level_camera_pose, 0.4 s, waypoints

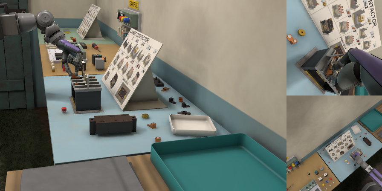R -265 357 1230, 7 90 -42, 94 8 32, 0, tips 16 40 122, 16 61 122, 7 32 70, -8 29 64, -17 31 56. Base. Camera 479, 2 34 94, 100 -5 0
R434589558507590458594508532000t500500500i500500500m500500500r500500500l500500500 B500500500

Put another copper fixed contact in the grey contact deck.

R434590558508591459594506532000t502516493i502488497r500500499l500500501 B500499500
